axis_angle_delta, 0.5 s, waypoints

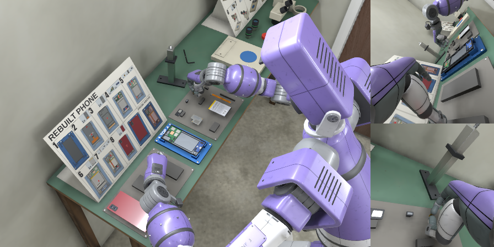R 598 -200 24, 3 -1 -100, 90 -45 3, 0, tips 17 35 106, 19 55 108, 7 43 69, -10 41 61. L 520 193 58, 47 -27 -84, -31 84 -44, 55, tips 15 1 125, 15 -94 126, 6 -44 74, -10 -40 66. Base. Camera 87 708 1159, 32 -52 -79, -85 -53 0

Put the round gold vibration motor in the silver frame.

right position: -10.0 16.7 0.6; rotation: -0.02 0.02 1.00 19.2; gripper: 0.0; thumb: 0.0 0.3 -0.1; index: 0.0 -0.3 -0.2; middle: 0.0 0.0 0.0; ring: 0.0 0.0 0.1
left position: 0.0 0.0 0.0; gripper: 5.5; index: 0.0 0.0 0.0; middle: 0.0 0.0 0.0; ring: 0.0 0.0 0.0
base: 0.0 0.0 0.0
